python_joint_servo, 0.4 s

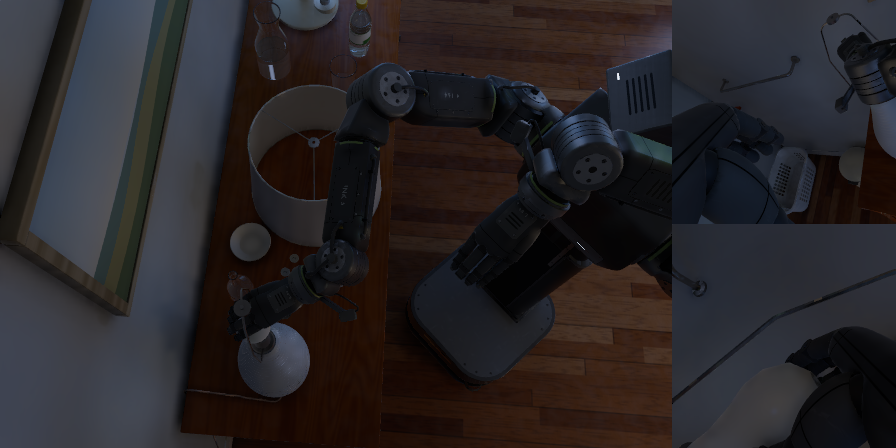R joints 122 32 -122 84 53 -57 74, 709 -220 526, 42 -24 -88, 89 -10 45, 56, tips 13 7 105, 18 76 105, 3 76 105, -10 71 103, -23 71 92. L joints 169 1 -123 72 -39 81 -127, 409 -46 761, 0 0 -100, -100 0 0, 81, tips 13 10 103, 18 -89 104, 3 -89 105, -11 -90 102, -24 -88 86. Torso joints 945. Camera 743 23 1554, -24 -27 -93, -76 65 1
right.servo_j([2.129, 0.558, -2.138, 1.462, 0.918, -0.989, 1.289])
right.gripper.move(0.056)
right.move_thumb(0.013, 0.007, 0.105)
right.move_index(0.018, 0.076, 0.105)
right.move_middle(0.003, 0.076, 0.105)
right.move_ring(-0.010, 0.071, 0.103)
right.move_little(-0.023, 0.071, 0.092)
left.servo_j([2.956, 0.017, -2.144, 1.249, -0.689, 1.412, -2.213])
left.gripper.move(0.081)
left.move_thumb(0.013, 0.010, 0.103)
left.move_index(0.018, -0.089, 0.104)
left.move_middle(0.003, -0.089, 0.105)
left.move_ring(-0.011, -0.090, 0.102)
left.move_little(-0.024, -0.088, 0.086)
torso.move(0.945)

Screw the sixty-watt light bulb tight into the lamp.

right.servo_j([2.078, 0.367, -2.128, 1.281, 0.973, -1.312, 1.445])
right.gripper.move(0.042)
right.move_thumb(0.013, 0.020, 0.104)
right.move_index(0.018, 0.067, 0.105)
right.move_middle(0.003, 0.071, 0.104)
right.move_ring(-0.010, 0.069, 0.103)
